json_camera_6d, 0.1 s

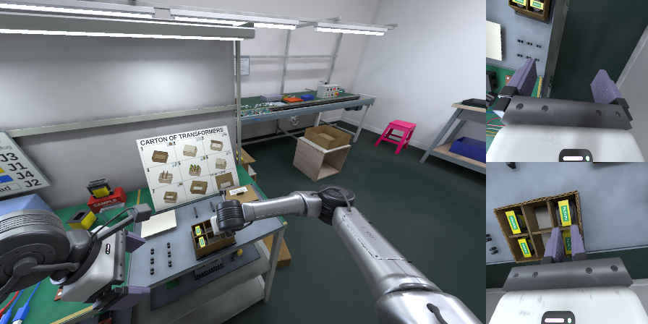R -70 240 606, -19 51 84, 91 -23 34, 16. L -217 213 326, 33 62 71, 49 53 -69, 94. Base. Camera 610, 0 -83 -55
{"right": {"position": [-0.070, 0.240, 0.606], "rotation": [-0.365, -0.831, 0.420, 0.912, -0.228, 0.341], "gripper": 0.016}, "left": {"position": [-0.217, 0.213, 0.326], "rotation": [0.807, -0.576, 0.130, 0.492, 0.533, -0.689], "gripper": 0.094}, "base": [0.000, 0.000, 0.000]}

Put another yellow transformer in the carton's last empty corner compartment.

{"right": {"position": [-0.062, 0.225, 0.604], "rotation": [-0.368, -0.830, 0.419, 0.910, -0.230, 0.344], "gripper": 0.031}, "left": {"position": [-0.217, 0.212, 0.326], "rotation": [0.807, -0.576, 0.130, 0.492, 0.533, -0.689], "gripper": 0.094}, "base": [0.000, 0.000, 0.000]}
